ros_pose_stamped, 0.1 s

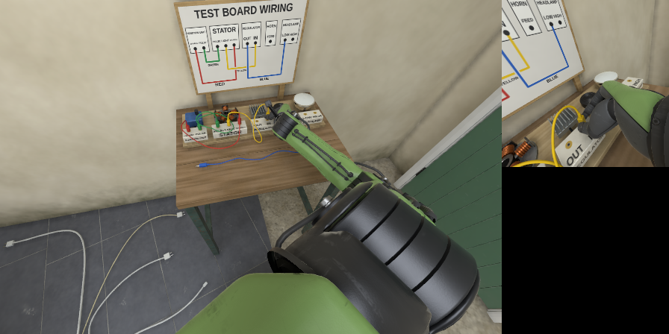R 564 -508 74, 76 6 -65, 8 -100 1, 2, tips 15 34 124, 16 56 126, 6 45 64, -10 43 57. Base. Camera 107 -46 613, 46 -37 -81, -63 -78 0
pose: {position: {x: 0.5638, y: -0.5082, z: 0.0741}, orientation: {x: -0.906, y: -0.041, z: -0.421, w: 0.012}}
gripper: {position: 0.0016}
thumb: {thumb_x: 0.0148, thumb_y: 0.0341, thumb_z: 0.1238}
index: {index_x: 0.0159, index_y: 0.0563, index_z: 0.1262}
middle: {middle_x: 0.0063, middle_y: 0.0450, middle_z: 0.0636}
ring: {ring_x: -0.0098, ring_y: 0.0425, ring_z: 0.0566}
base: {forward: 0.0000, left: 0.0000, turn_left: 0.000}

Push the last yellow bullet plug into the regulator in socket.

pose: {position: {x: 0.5645, y: -0.5079, z: 0.0726}, orientation: {x: -0.907, y: -0.041, z: -0.420, w: 0.013}}
gripper: {position: 0.0000}
thumb: {thumb_x: 0.0168, thumb_y: 0.0481, thumb_z: 0.1198}
index: {index_x: 0.0179, index_y: 0.0423, index_z: 0.1212}
middle: {middle_x: 0.0063, middle_y: 0.0450, middle_z: 0.0637}
ring: {ring_x: -0.0098, ring_y: 0.0425, ring_z: 0.0567}
